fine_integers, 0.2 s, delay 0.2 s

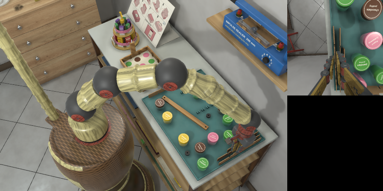R 385 -589 910, 0 0 -100, 41 91 0, 6. Base. Camera -272 -652 2199, 42 40 -82, 60 -80 -8
38462,-58948,91021,6557,30687,-54,630,0,0,0

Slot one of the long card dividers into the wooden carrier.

38319,-59006,89916,6557,30690,-53,814,0,-5,0
